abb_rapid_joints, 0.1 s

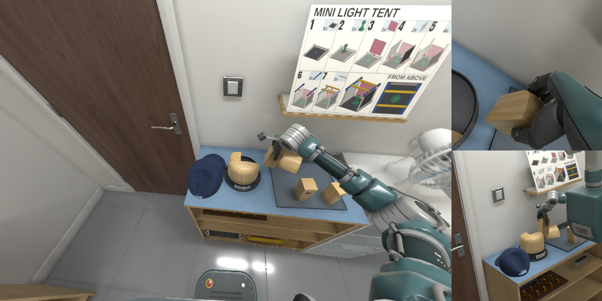R joints 49 48 -55 100 35 -74 53, 600 -212 167, -2 -1 -100, 99 -15 -1, 52, tips 16 14 124, 22 82 125, 4 81 125, -12 78 121, -28 77 109. Torso joints 838. Base. Camera 132 -2 707, 66 3 -75, 4 -100 0
MoveAbsJ [49.0,48.3,-55.4,100.4,35.4,-74.0,53.5], vmax, fine, tool0;
g_MoveTo 52.4;
Set_thumb [15.7,14.3,124.5];
Set_index [22.1,82.1,125.3];
Set_middle [3.7,81.3,125.4];
Set_ring [-12.4,77.9,121.4];
Set_little [-27.6,77.0,109.0];
Set_torso [838.4];
Set_base [0.0,0.0,0.0];

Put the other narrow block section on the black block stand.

MoveAbsJ [51.2,42.3,-55.9,98.0,30.9,-86.4,68.6], vmax, fine, tool0;
g_MoveTo 37.4;
Set_thumb [17.3,56.4,111.4];
Set_index [20.4,56.9,120.7];
Set_middle [3.9,67.2,122.4];
Set_ring [-12.2,72.3,120.5];
Set_little [-27.5,77.3,109.0];
Set_base [0.0,-0.2,0.0];
